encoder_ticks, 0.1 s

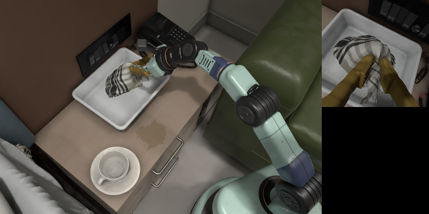R joints -15 51 50 34 41 131, 555 219 167, 52 53 -67, 71 -70 0, 4. Torso joints 299. Camera 64 370 811, 45 -23 -86, -39 -92 4
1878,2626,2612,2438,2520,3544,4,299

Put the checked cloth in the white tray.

1871,2664,2621,2436,2491,3540,0,299
